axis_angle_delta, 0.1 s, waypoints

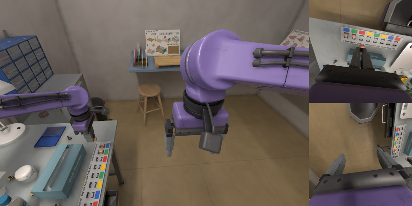R 341 -106 375, 0 0 -100, 0 100 0, 94. L 564 239 172, 0 0 -100, -100 1 0, 9. Base. Camera 136 -6 668, 80 -6 -60, -7 -100 0

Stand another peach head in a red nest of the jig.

right position: 0.0 0.0 0.0
left position: -0.2 0.5 -6.3; rotation: -0.20 0.22 -0.96 0.8; gripper: 0.7
base: 0.0 0.0 0.0
